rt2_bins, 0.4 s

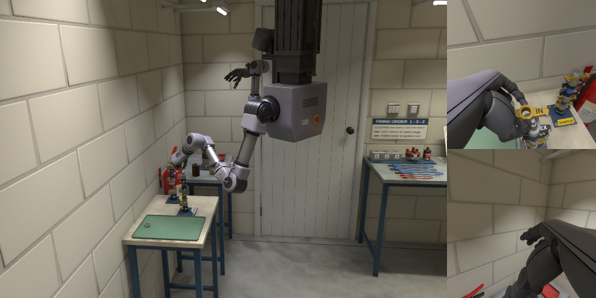R 579 -122 691, 45 50 -74, 89 -24 38, 96, tips 15 -12 123, 26 105 124, 5 106 125, -16 106 122, -40 102 103. L 486 355 281, 31 -35 -88, -63 -77 9, 11, tips 14 -29 123, 22 -64 125, 5 -45 63, -12 -43 55, -28 -40 51. Base. Camera -1016 1383 912, 71 -64 -28, -67 -74 -2

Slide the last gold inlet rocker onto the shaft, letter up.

0 128 128 128 128 128 128 0 128 128 128 128 128 128 128 128 128 128 128 128 128 128 128 128 119 128 128 128 128 255 129 128 128 128 128 128 128 128 128 128 128 128 128 128 128 128 128 128
